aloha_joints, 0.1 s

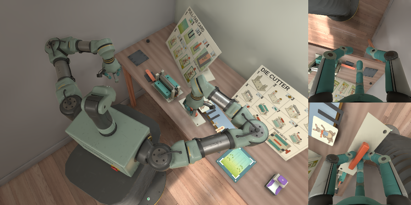R joints 99 51 -89 127 -118 114 69, 389 -221 172, 0 0 -100, -86 51 0, 15, tips 0 -18 146, 11 9 145, -11 8 145. L joints 95 59 -76 134 -120 126 150, 348 255 200, 0 0 -100, -45 89 0, 38, tips 0 27 147, 23 -13 147, -24 -14 146. Torso joints 328. Base. Camera -119 -293 1110, 42 25 -87, 50 -87 -1
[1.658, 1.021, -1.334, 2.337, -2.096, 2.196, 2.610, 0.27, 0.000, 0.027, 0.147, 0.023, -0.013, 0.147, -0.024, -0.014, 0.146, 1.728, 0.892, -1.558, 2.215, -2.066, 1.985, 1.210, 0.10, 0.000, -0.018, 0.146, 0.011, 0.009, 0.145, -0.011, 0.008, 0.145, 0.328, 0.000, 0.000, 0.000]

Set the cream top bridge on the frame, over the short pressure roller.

[1.658, 1.022, -1.332, 2.339, -2.095, 2.196, 2.612, 0.27, 0.000, 0.027, 0.147, 0.024, -0.013, 0.147, -0.024, -0.014, 0.146, 1.758, 0.700, -1.545, 2.046, -2.043, 2.009, 1.189, 0.00, 0.000, -0.008, 0.142, 0.003, 0.001, 0.139, -0.003, 0.002, 0.140, 0.328, 0.000, 0.000, 0.000]
